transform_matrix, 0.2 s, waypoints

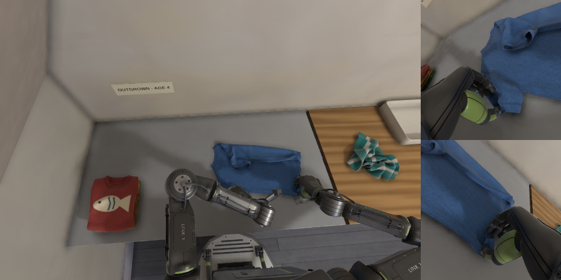R 379 -264 22, -2 1 -100, 100 -7 -3, 31, tips 15 24 124, 21 70 125, 4 69 125, -12 70 122, -28 72 109. L 357 13 22, 1 0 -100, -81 -59 -1, 30, tips 15 -24 124, 21 -69 126, 4 -69 125, -13 -70 122, -27 -72 109. Base. Camera 181 147 920, 46 -3 -89, -6 -100 0
right matrix: 0.065 0.998 -0.025 0.379 0.998 -0.065 0.009 -0.264 0.008 -0.025 -1.000 0.022; gripper: 0.031; thumb: 0.015 0.024 0.124; index: 0.021 0.070 0.125; middle: 0.004 0.069 0.125; ring: -0.012 0.070 0.122; little: -0.028 0.072 0.109
left matrix: 0.590 -0.807 0.013 0.357 -0.807 -0.590 0.002 0.013 0.006 -0.012 -1.000 0.022; gripper: 0.030; thumb: 0.015 -0.024 0.124; index: 0.021 -0.069 0.126; middle: 0.004 -0.069 0.125; ring: -0.013 -0.070 0.122; little: -0.027 -0.072 0.109
base: 0.000 0.000 0.000

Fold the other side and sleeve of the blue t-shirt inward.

right matrix: 0.065 0.998 -0.026 0.379 0.998 -0.065 0.010 -0.264 0.008 -0.026 -1.000 0.019; middle: 0.004 0.070 0.125; little: -0.027 0.072 0.109
left matrix: 0.590 -0.807 0.013 0.357 -0.807 -0.590 0.002 0.012 0.006 -0.012 -1.000 0.019; index: 0.021 -0.070 0.126; middle: 0.004 -0.070 0.125; ring: -0.013 -0.069 0.122
